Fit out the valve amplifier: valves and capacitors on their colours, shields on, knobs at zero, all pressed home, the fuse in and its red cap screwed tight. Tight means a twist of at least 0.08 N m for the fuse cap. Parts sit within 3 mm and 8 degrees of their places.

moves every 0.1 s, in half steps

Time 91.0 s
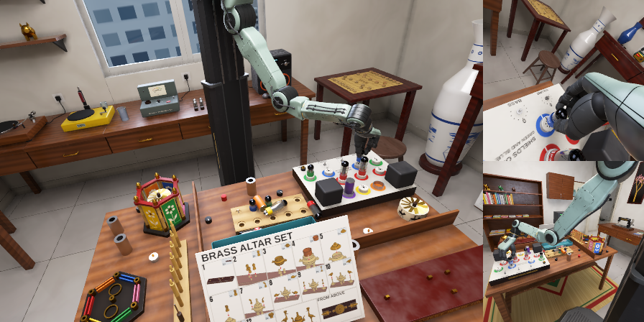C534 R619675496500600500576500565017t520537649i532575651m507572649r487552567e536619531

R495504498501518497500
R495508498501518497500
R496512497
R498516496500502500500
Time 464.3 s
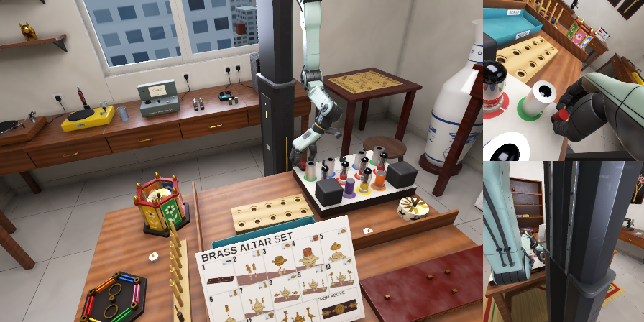C534 R555686498500600501403500476023t520534648i531576649m508578649r487551567e582620595

R501498497497426499500t500500501m500501500r500499506
R500498500496434502500t500500501i500502501r500499506
R500498500496440502500r500499507
R501498497497444499500i500501500r500499506
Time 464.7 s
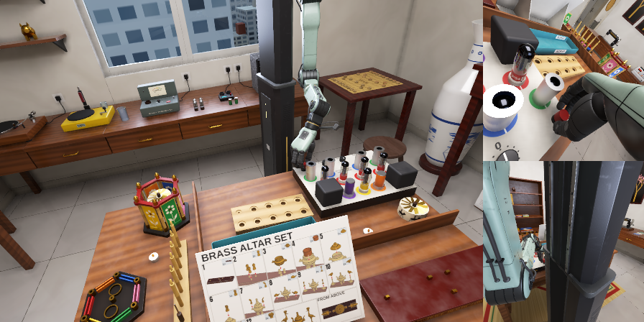C534 R555686498500600501423500436025t520534649i531578650m508578649r487549573e581622607

R501496497497462499500r500499505
hold
R500498500498496501500
Rr500500501
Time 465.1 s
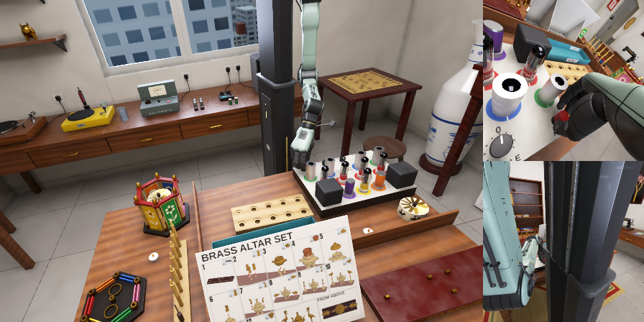C534 R555686498500600500440500420026t520534649i531578650m508579649r487548579e581622610

hold
Rt500501500i500499500
R499500498500504500500t500505500i500495500m500496500
R500500500500506500500
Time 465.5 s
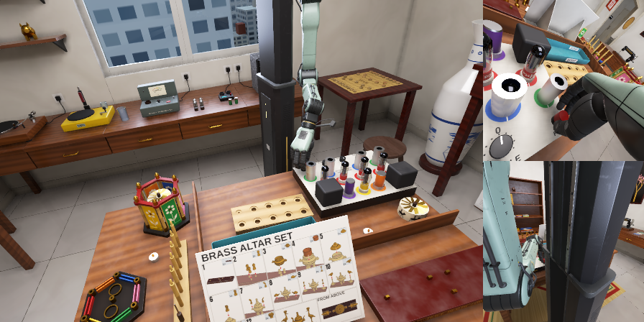C534 R555686497500600500438500421022t519536649i531576650m508577649r487548580e581622610

R500500500500506500500t500505500i500495500m500496500
R500500500500508500500t500499500i500495500m500496501
R499500498500524500500i500495500m500501500
R499500498500546500500i500494500
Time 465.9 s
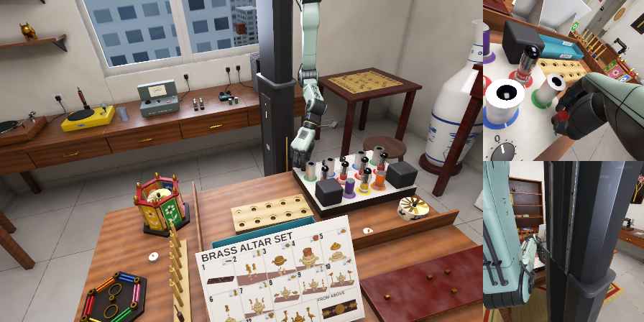C534 R555686497500600499427500431019t519535649i531570650m508575650r487548580e581622608

R500500500500556500500t501509498i499498499m500497498r500500499
R501502502502560499500t501516496i499495498m500492498r500500497
R501502502502568499500t502523493i498492496m500489496r500500496
R498500501500574500500i498490496
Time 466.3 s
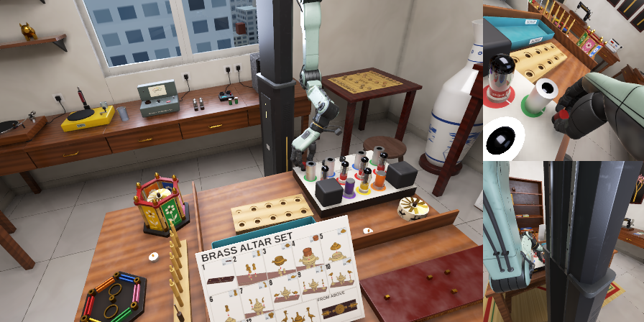C534 R555686498500600499403500475014t520539649i531570650m508574649r487548577e581621598

R498500501502580499500i498489496m499490496r500500496
R501500502502584499500i498490496
R501500502502586499500r500500497
R501500502502586499500r500501497
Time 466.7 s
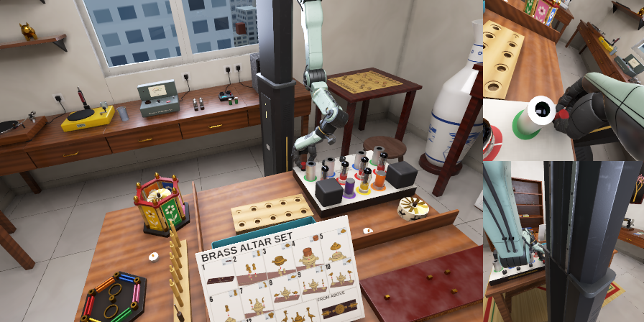C534 R555686497500600498408500539013t520539648i531570650m507573649r487548573e582616578

R500498504502562499500
R502498504502526499500r500501497
R502498504
Rt500519494r500501497
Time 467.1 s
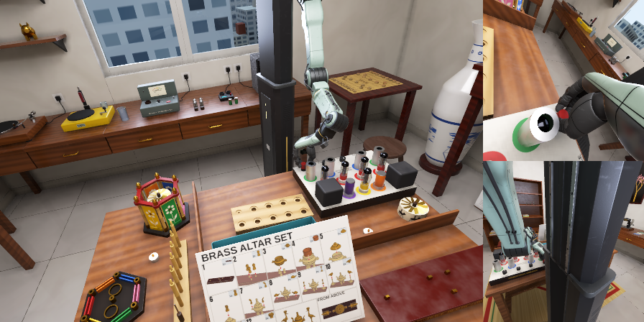C534 R555686497500600499418500557013t521539649i532570650m507573649r487550570e582612569

R501498502500500500500
hold
Rr500502499
hold
hold
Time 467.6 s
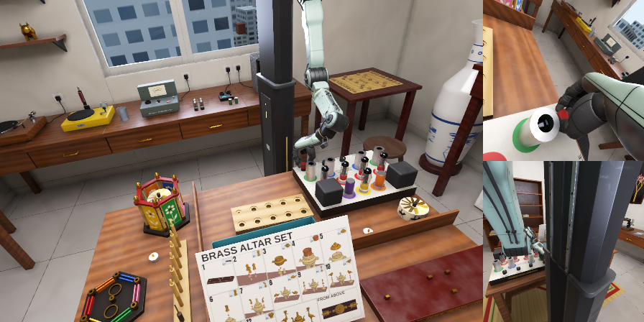C534 R555686497499600499418500557013t520539649i531570650m507573649r487552567e582611568

R501498502500494500500t499511497i498494498m500495498r500499500
R502498504500490500500t500501500i500499500m500499500
R502498504499490498500t500499500i500501500m500501500
R502500504499486498500
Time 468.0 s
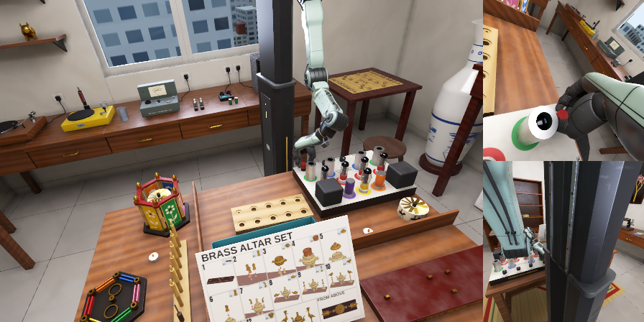C534 R555686498500600500415500552017t521537649i532572650m507574650r487551567e582612570

R501500502500458500500t499500500i500501500m500501500
R500500500500428500500t499499500m500501500
R502500499498414501500t499496500i500504500m500505500
R500500500498410501500t499496499i500503499m500505500
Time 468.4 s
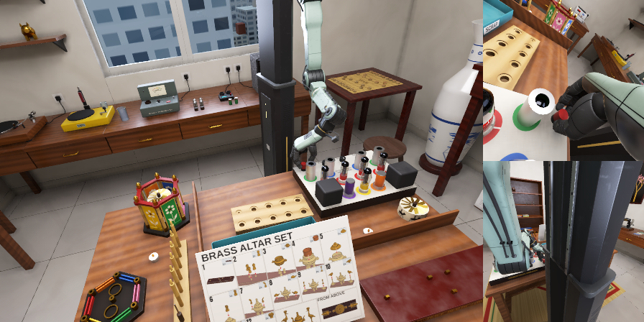C534 R555686498500600500400500503022t521535649i532575650m507577649r487551567e582618584

R499498498498414501500i499503499
R498498496498420501500t500499500m499500500
R501498497497424499500t500501500m500499500r500499503
R502496499496432500500i500501500r500499506
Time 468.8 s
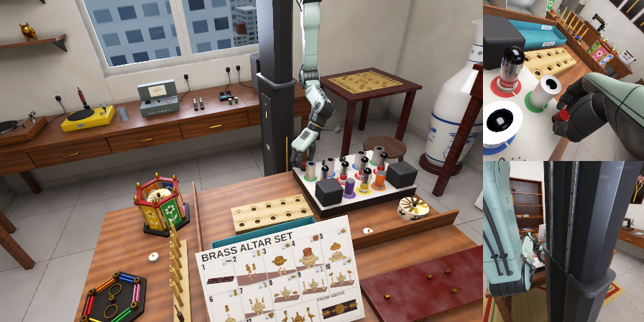C534 R555686498501600501415501447025t520533649i531577649m507578649r487550569e581621601

R500496500496440502500m501500500r500499508
R499496498496442502500t499500500r500499507
R499496498496458502500r500499506
R499498498498482501500r500499504
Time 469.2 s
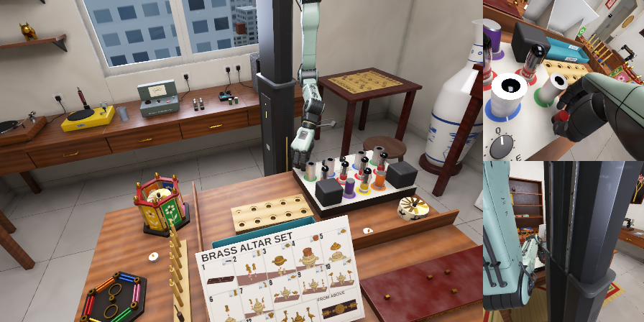C534 R555686498500600500439500421025t520534648i531578649m508578649r487549578e581622609

R499498498497494499500
hold
Rr500500501
Ri499501500
R500500500500502500500t500503500i499498500m500497500
